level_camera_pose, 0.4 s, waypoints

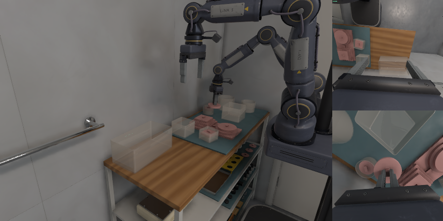R 326 414 1308, -4 100 3, 11 3 -99, 11. L 102 147 792, 0 100 0, -63 0 -78, 110. Base. Camera 534, 0 34 94, 100 0 0
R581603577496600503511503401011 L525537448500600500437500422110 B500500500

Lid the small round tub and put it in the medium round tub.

R579608597488599510510511401000
